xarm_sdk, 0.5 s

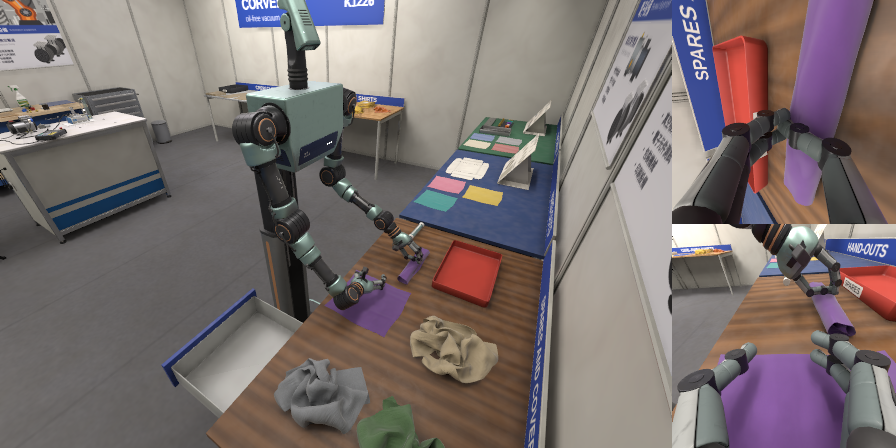R 363 15 850, 0 95 -31, 100 0 0, 60, tips 0 -39 146, 12 37 146, -12 37 146. L 482 220 842, 77 0 -64, -64 0 -77, 0, tips 0 2 143, 12 -1 147, -12 -3 146. Base. Camera 744 -845 1716, -46 70 -55, 84 54 -2
right.set_servo_cartesian([363.5, 14.7, 850.1, 179.9, -72.0, 90.2])
right.set_gripper_position(401)
right.move_thumb(0.0, -39.2, 145.6)
right.move_index(11.5, 37.5, 146.4)
right.move_middle(-11.5, 37.5, 146.4)
left.set_servo_cartesian([482.1, 220.3, 842.3, -129.9, 0.0, -89.8])
left.set_gripper_position(0)
left.move_thumb(0.0, 1.8, 143.3)
left.move_index(11.5, -1.5, 146.7)
left.move_middle(-11.5, -2.5, 145.9)
base.move(0.0, 0.0, 0.0)

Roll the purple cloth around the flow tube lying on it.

right.set_servo_cartesian([364.1, 14.8, 850.0, 180.0, -72.0, 90.1])
right.set_gripper_position(406)
right.move_thumb(0.0, -39.5, 145.6)
right.move_index(11.5, 38.5, 146.3)
right.move_middle(-11.5, 37.2, 146.3)
left.set_servo_cartesian([502.2, 220.0, 841.8, -130.0, 0.0, -89.8])
left.set_gripper_position(3)
left.move_thumb(0.0, -6.6, 138.9)
left.move_index(11.5, 9.0, 141.6)
left.move_middle(-11.5, 5.4, 141.7)
base.move(0.2, 0.1, 0.0)
